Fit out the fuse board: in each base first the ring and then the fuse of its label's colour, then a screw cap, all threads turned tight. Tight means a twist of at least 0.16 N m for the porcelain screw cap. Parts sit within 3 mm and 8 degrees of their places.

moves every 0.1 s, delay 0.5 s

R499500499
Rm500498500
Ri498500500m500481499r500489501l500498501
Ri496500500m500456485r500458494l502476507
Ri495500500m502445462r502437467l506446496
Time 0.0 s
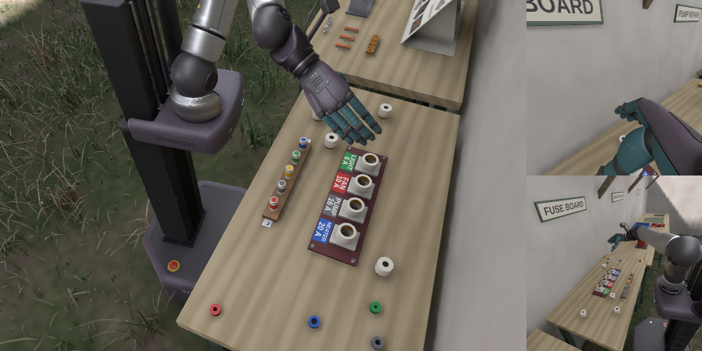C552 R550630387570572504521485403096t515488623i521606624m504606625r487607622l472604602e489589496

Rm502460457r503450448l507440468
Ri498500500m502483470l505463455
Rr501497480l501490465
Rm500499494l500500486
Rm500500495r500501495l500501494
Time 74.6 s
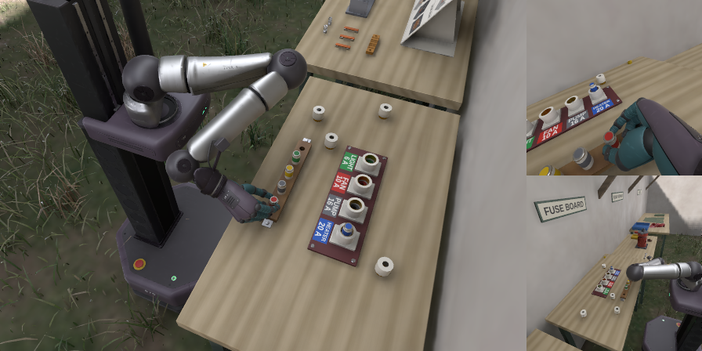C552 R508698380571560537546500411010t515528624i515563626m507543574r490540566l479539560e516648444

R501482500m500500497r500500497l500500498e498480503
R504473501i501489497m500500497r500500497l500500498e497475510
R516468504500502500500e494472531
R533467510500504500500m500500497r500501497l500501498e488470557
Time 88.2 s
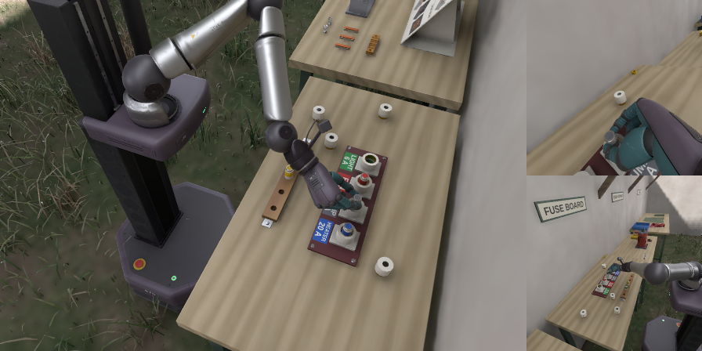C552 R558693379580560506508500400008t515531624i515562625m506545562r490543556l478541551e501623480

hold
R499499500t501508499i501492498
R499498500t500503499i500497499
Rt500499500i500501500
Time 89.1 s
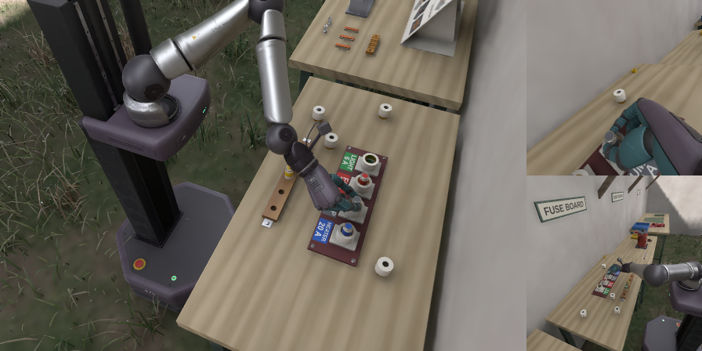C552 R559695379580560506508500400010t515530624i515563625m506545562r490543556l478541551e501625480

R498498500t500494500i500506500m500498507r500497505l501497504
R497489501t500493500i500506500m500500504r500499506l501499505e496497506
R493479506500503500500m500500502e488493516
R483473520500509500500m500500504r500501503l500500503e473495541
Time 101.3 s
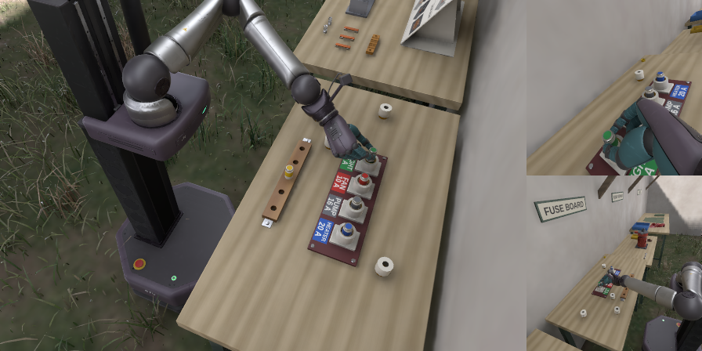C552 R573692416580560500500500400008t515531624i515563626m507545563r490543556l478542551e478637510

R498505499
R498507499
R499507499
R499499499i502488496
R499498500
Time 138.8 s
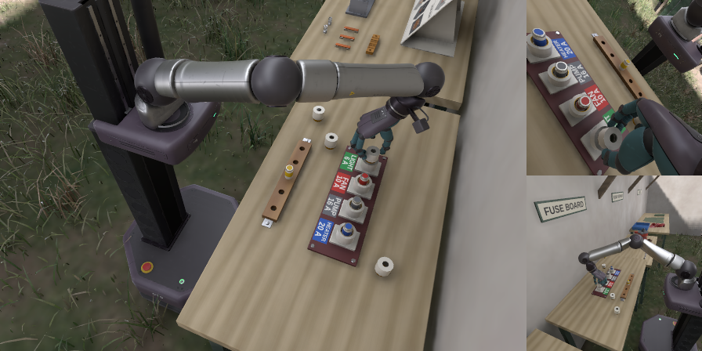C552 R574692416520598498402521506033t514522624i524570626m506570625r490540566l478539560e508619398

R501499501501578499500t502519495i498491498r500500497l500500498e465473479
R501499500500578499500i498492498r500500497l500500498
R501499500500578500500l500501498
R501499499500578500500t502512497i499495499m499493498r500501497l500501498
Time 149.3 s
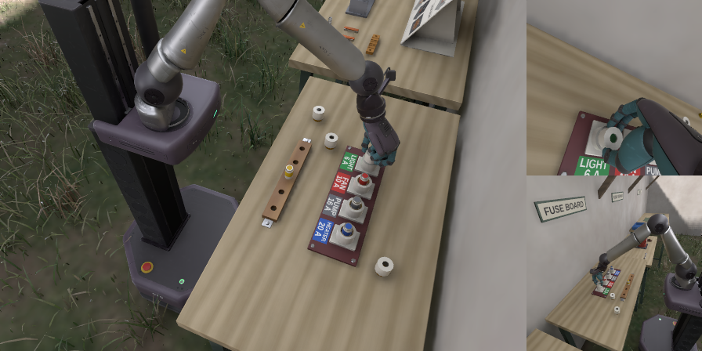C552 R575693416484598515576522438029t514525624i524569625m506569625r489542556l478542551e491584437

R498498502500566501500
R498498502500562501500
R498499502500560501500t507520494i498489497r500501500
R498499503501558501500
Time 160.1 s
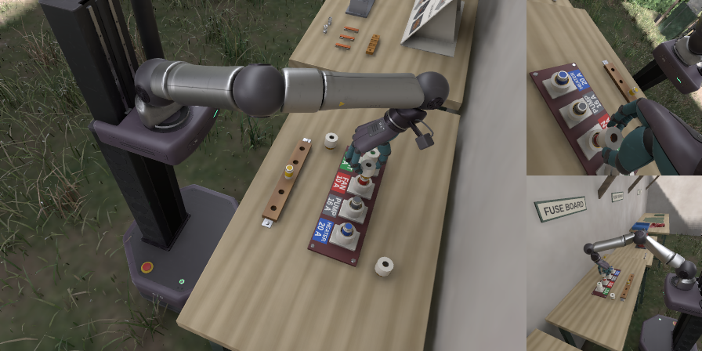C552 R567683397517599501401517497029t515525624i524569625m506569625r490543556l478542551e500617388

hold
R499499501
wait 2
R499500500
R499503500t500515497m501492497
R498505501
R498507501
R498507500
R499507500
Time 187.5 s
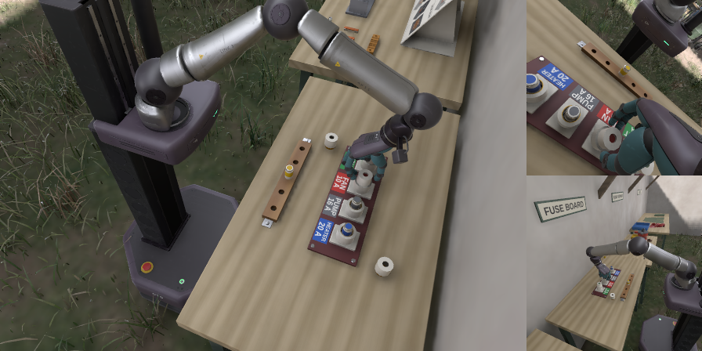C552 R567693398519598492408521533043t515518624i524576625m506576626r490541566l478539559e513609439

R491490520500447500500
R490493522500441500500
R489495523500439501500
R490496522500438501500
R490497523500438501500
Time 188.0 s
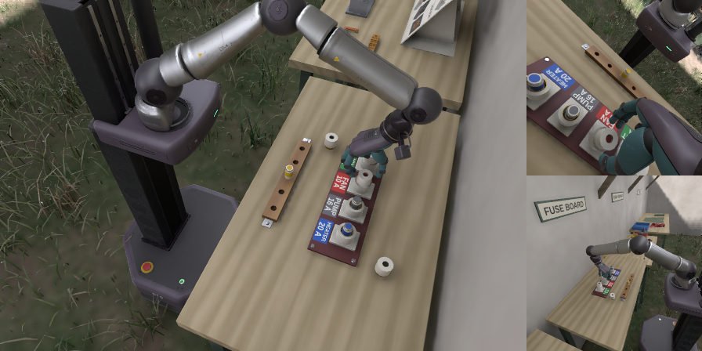C552 R566690398520598494405521524052t515514624i524580625m506580626r490541566l478539559e511606440

R491498523500438501500
R491499524500438500500
R491500524500438500500
R491500524500438500500e463471497
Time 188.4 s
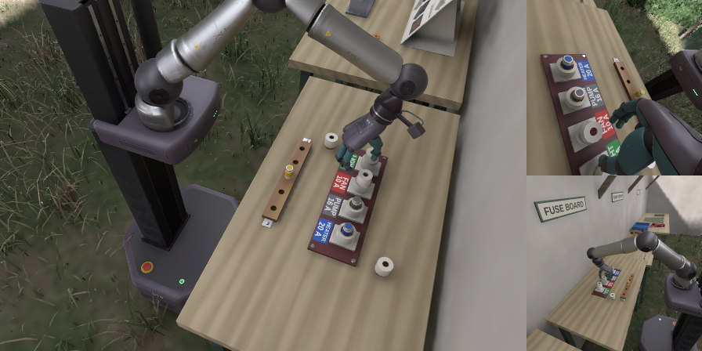C552 R564687405521598507408522468052t515513624i524580625m506580626r490541566l478539559e504598449

R491501524500438500500
R491501525499438500500
R491502525499438500500
R491503526500438500500
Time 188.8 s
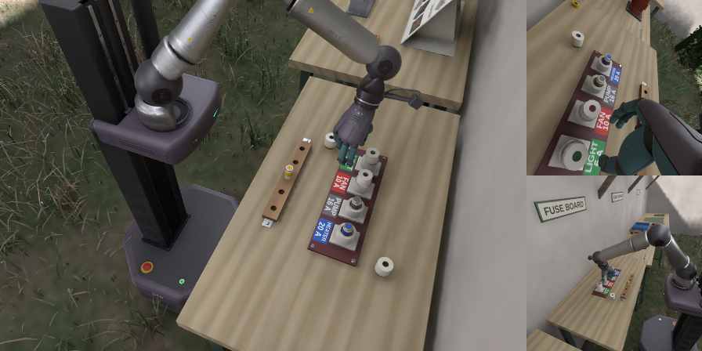C552 R561687413511598518448521418052t515513624i524580625m506580626r490541566l478539559e494588455

R491504525500438500500
R491505525500439500500
R490506525500439499500
R491507525500442499500
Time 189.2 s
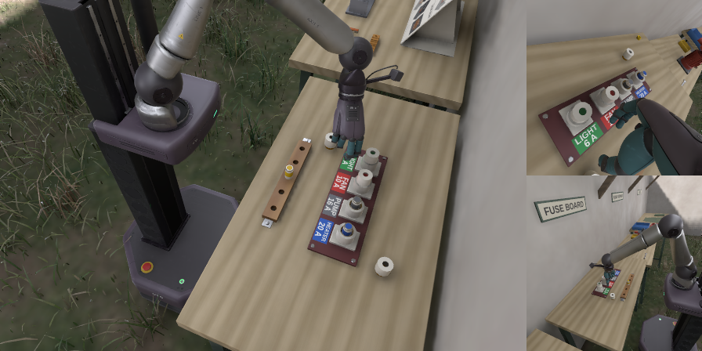C552 R557687420497598521510521403052t515513624i524580625m506580626r490541566l478539559e482580453

R491508522500447499500
R493509518500456499500
R494511514500466500500
R496510509500477500500
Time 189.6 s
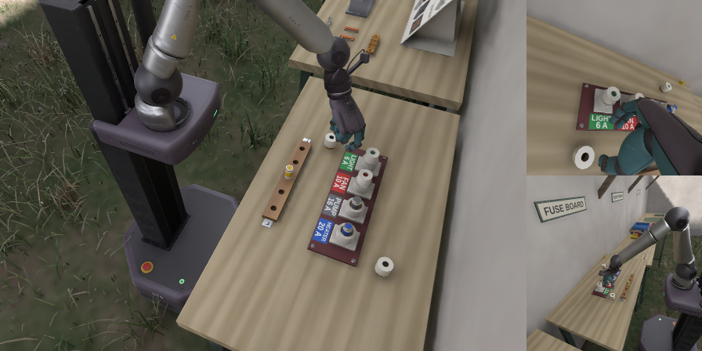C552 R554689428484598515568522430052t515513624i524580625m506580626r490541566l478539559e475574446

R497509505500486500500
R497506502
hold
hold
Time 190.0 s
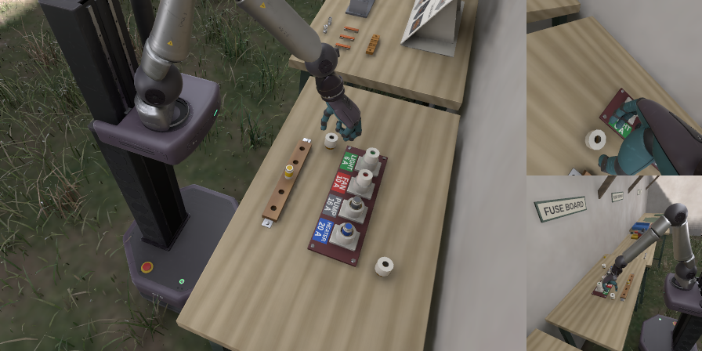C552 R551691435479598504596521480052t515513624i524580625m506580626r490541566l478539559e472573436

hold
hold
R499506499501500500500t500504500i500499500m500498499
R498512499t500511499i499495500m500495499r500500498l501500499
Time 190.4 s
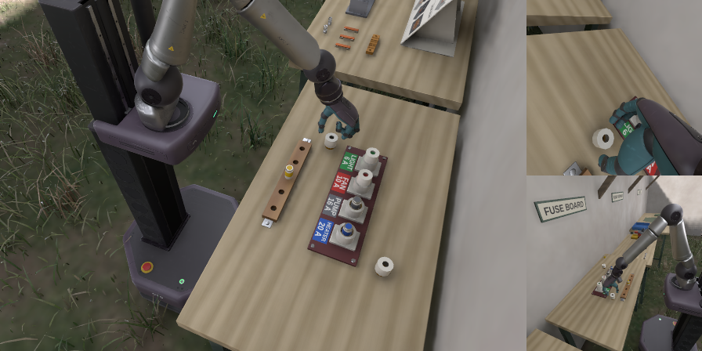C552 R551694437479598499598521500052t515513624i524580625m506580626r490541566l478539559e474574430

R498517499501500499500t500504500i500498500m500498500r500500499l501500500
R498517500501500499500t500510498i500494499m500495499r500500498l500500499
R498513500t500497500i500499500m500500501r500500501l500500501
R499509500
Rm500502500
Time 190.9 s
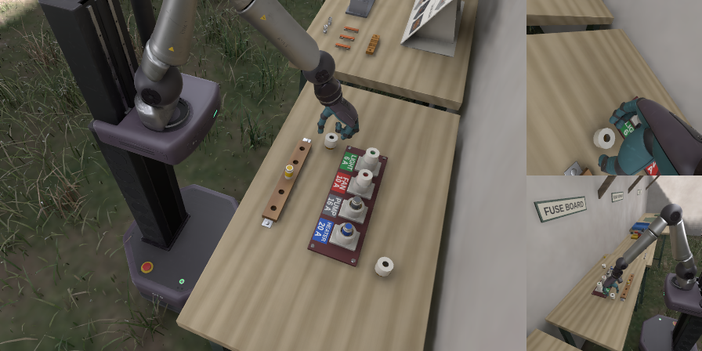C552 R550695437479598499598521500051t515514624i524580625m506579625r490541566l478539559e474574430

hold
hold
hold
hold
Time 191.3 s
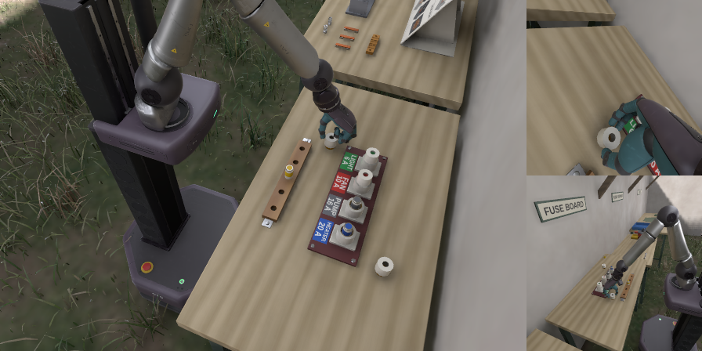C552 R550700437479598500598521501037t515523623i524575625m506575625r490540565l479539559e478576429

Rt500506500i500494500m500495500
Rt500502500i500499500m500500501
Rt500507500i500497500m500497500r500500499l500500499
Rt500503500i500495500m500495500r500499500l501500500
Rl501500500
Rt500498500i500499500m500495500
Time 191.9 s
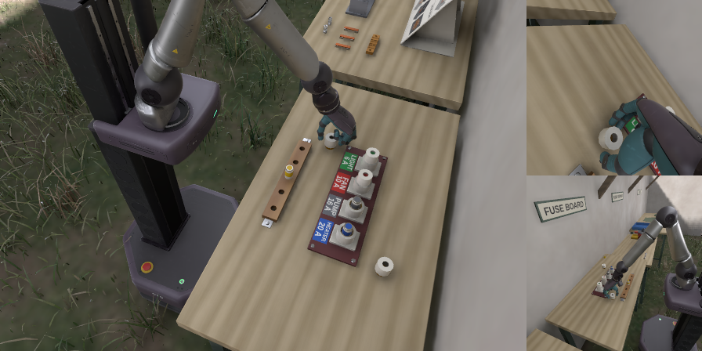C552 R550702437479598500598521501044t515518624i523576625m506577625r490541566l479539560e479576429

Rt500499500i500498500m500498500
Rt500507499i500496499m500498499r500501499l500500499
Rt501514497i499493498m500496498r500500497l500500497
Rt501512498i499495499m500497499
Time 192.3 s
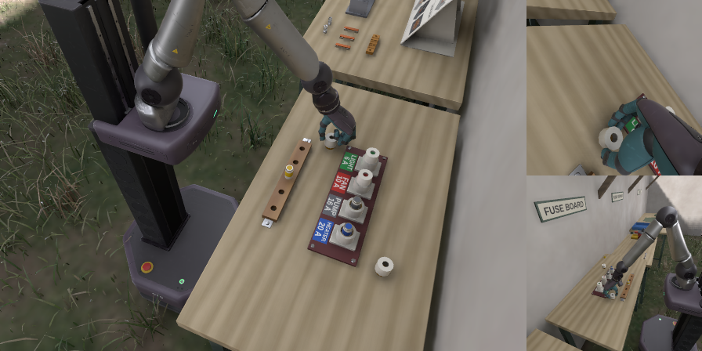C552 R550702437479598500598521501034t515523624i524572626m506573625r490540566l479539559e479576429

R499498499t501511498i499494499m500496499r500500497l500500497
R499491499r500500497
R499482497500497500500r500500497l501501498
R500470491500487500500i499493498r500500497l501501498
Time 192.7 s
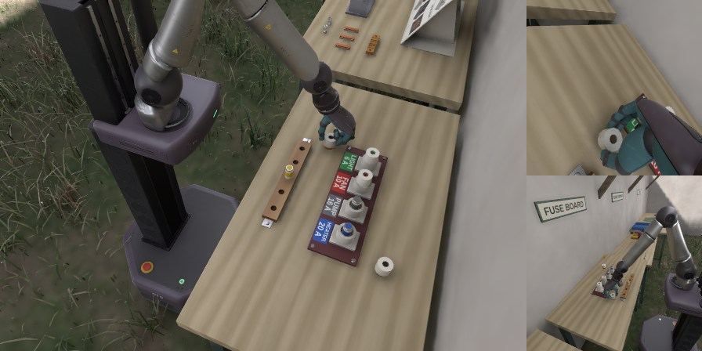C552 R550702437479598500598521501034t515521624i524570626m506569625r490540566l479539559e479576429

R501461484500476500500e473494461
R502460475500463500500r500500497l500500498e474500445
R502463470501455499500t501512497i499492498m500495498r499501498l500500498
R503469466501447499500t501514497m499494498
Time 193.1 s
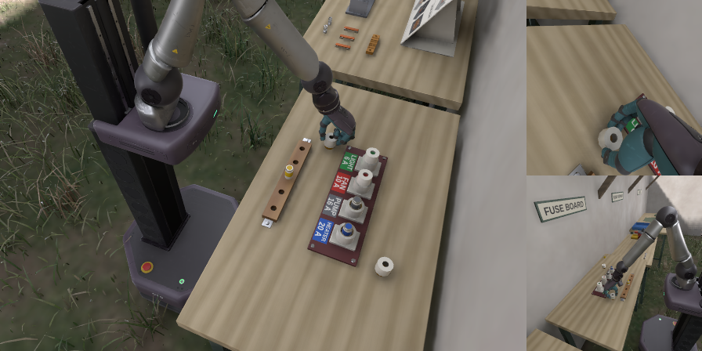C552 R550701437479598500598521501031t515524624i524570626m506569625r491540562l479539556e479576429

R503473462502442499500t501516497i499491498m499493498r499501499l500501499
R503478459501437499500r500501499
R503481457502436499500t502516496i499490498m500492498l500501499
R503486455502435499500r500501499
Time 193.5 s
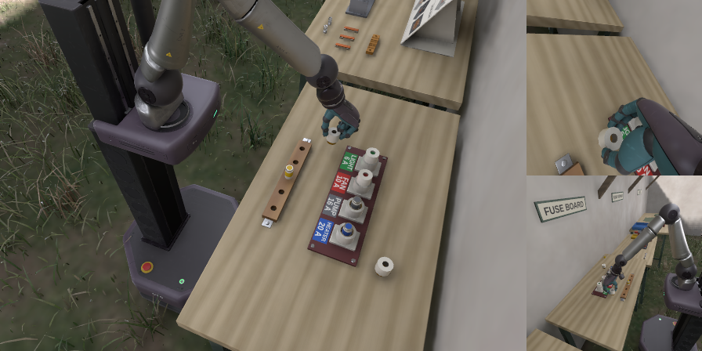C552 R551691433479598496596521520031t515524624i523569625m506569625r491540559l479540553e472574420

R503489455502435499500
R502491455501435500500
R502493456501435500500t501516496r500502499
R502495456501435501500
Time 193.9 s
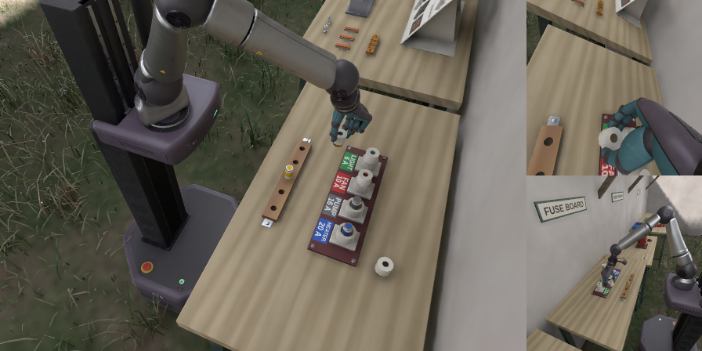C552 R553683422485598486569521570030t515524624i523569625m506569625r490541557l479541552e469580399

R503497456500434501500
R503498456500434501500
R503500456500434501500
R503502458500437501500
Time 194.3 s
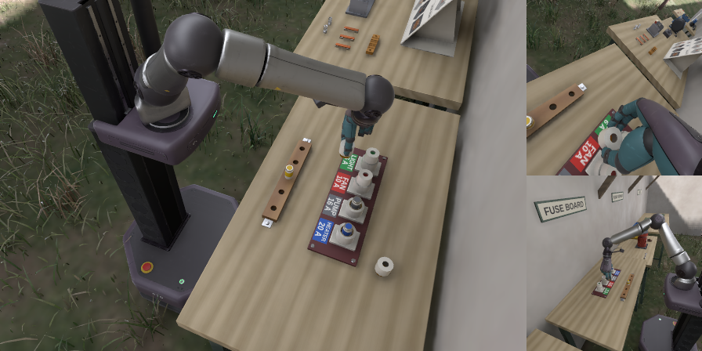C552 R555679408499598481508519598030t516525624i524569626m506569625r490542556l478541551e474593384

R503504460499441502500
R503508468499451501500
R502514478499464501500e510517497
R501516487499478501500e506520492
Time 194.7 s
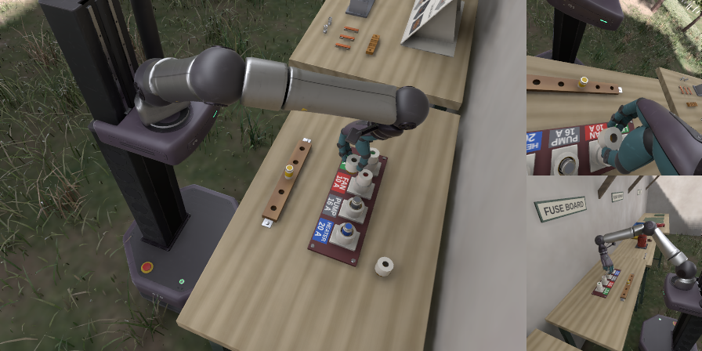C552 R557677395511598486443518580030t515525624i524569626m506569625r490543556l478541551e484605381

R501515494e504519491
R500510497
hold
R499502501
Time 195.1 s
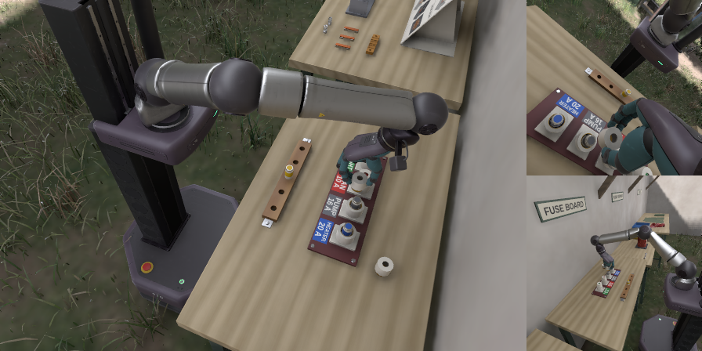C552 R559679382517599496406517530030t515525624i524569626m506569625r490543556l478541551e491610382

hold
hold
hold
hold
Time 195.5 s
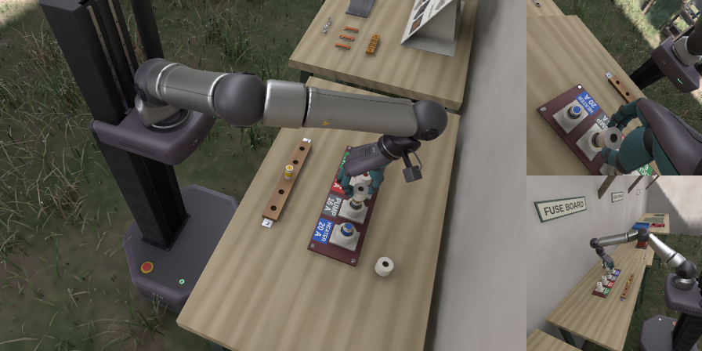C552 R559683379516599498402516512030t515525624i524569626m506569625r490543556l478541551e492616380

hold
Rt500516496
R499499501
hold
hold
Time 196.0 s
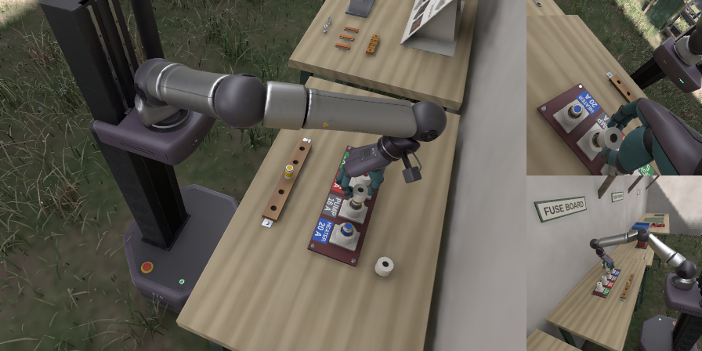C552 R559684379516599498402516511030t515525624i524569626m506569625r490543556l478541551e492616379

R500500501t500510498i499492498m500495498
R499503501
R499505501
R499507501
R499507500
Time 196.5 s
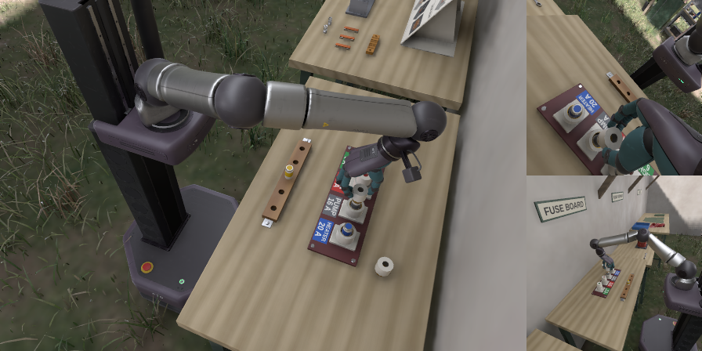C552 R559684379516599498402516511030t515525624i524569626m506569625r490543556l478541551e492616379

R499507500
R499507500t502512497
R499508500
R499508499
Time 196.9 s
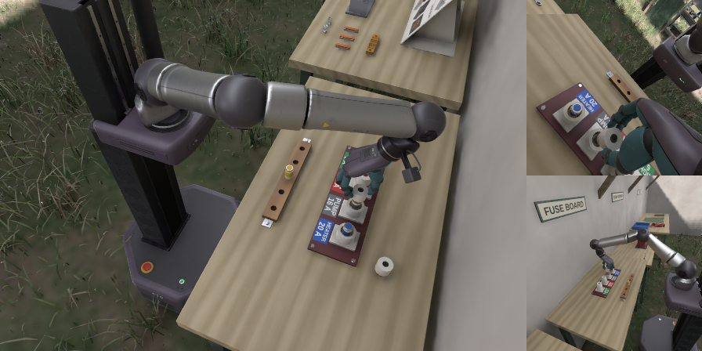C552 R559685379516599498402516511030t514524624i524569625m506569625r490543556l478541551e492616379

R499507500
R499506500
R499505500
R499504500
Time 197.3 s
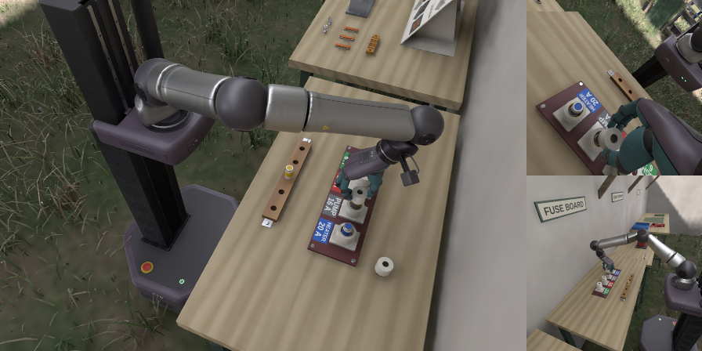C552 R560688379516599498402516511030t514524624i524569625m506569625r490543556l478541551e492617379

hold
hold
hold
R499500501500509500500t501514497m500495498
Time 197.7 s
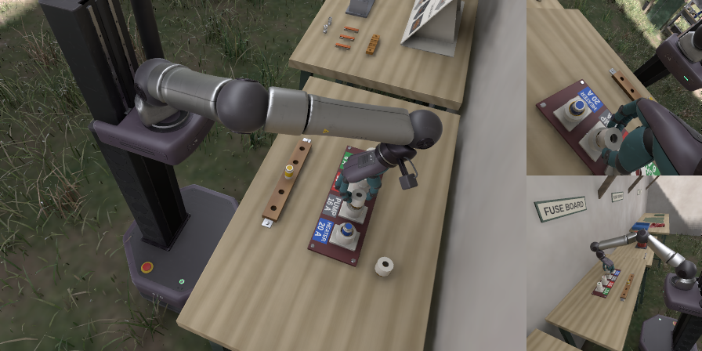C552 R560690379516599498402516511030t515524624i524569625m506569625r490543556l478541551e493618379

R499500501500521500500t502515497i499491498m500494498
R500501501500542499500t502514497
R500501502500559499500
R500501502500572499500t502515496e482504482
R501500502500578500500t502517496i499490498m500493498
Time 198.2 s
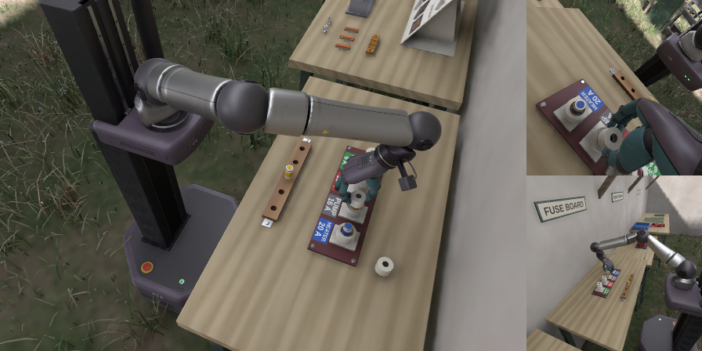C552 R559691379516599498402516512030t515524624i524569625m506569625r490543556l478541551e493619379

R501500501501580500500t503519495i498489498m500492498
R502500501501581500500t503521494i498489497m500492497
R501500500501581499500
R501500500500582499500
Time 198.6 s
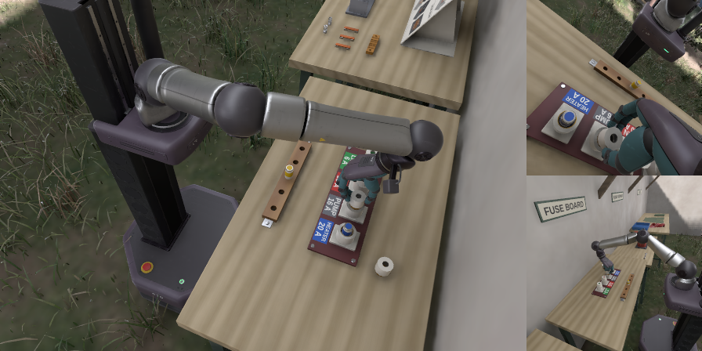C552 R559691379514599491416517552030t515524624i524569625m506568625r490543556l478541551e492619377

R501500499500581499500
R501500499500581499500
R500500499500581499500
R500500499500581499500
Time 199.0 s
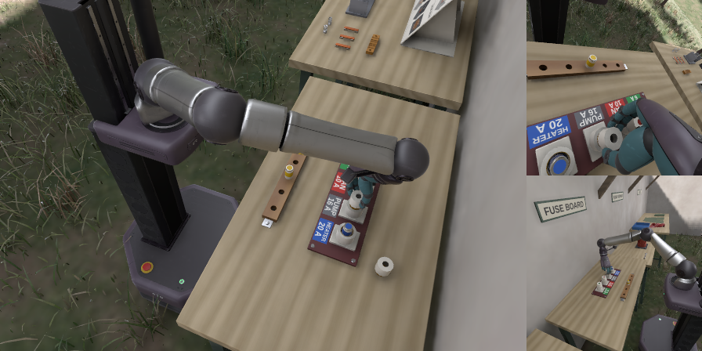C552 R560691379502598483483517597029t514524624i524568625m506568625r490543556l478541551e483617371

R499500499500581499500
R499501499500580499500
R498500499500577499500
R498500499499573499500
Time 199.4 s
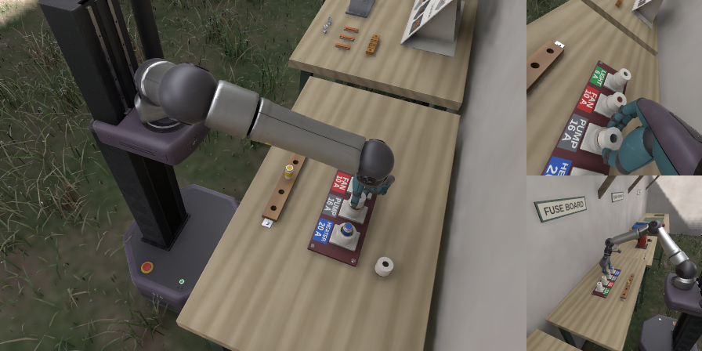C552 R560691379488598487563518576029t514524624i524568625m506568624r490543556l478541551e471605371

R498500499499570500500t506521494m500492498e540482586
R498499500499568500500
R498499500499568500500
R498499500499572500500
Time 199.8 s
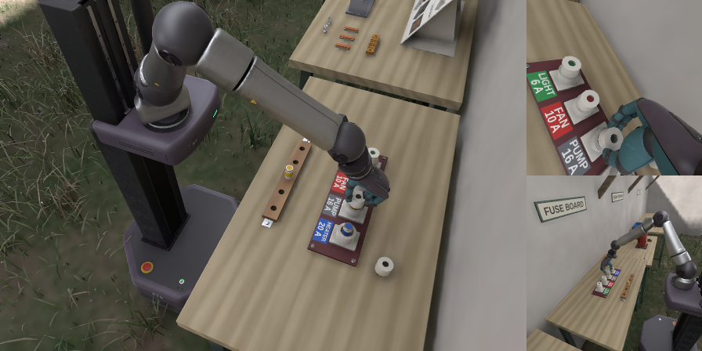C552 R560691379482598500598518501029t513524624i524568625m506568624r490543556l478541551e469588387

R498499501499576501500
R498499501499579501500
R498499502499580501500
R498500502499580501500
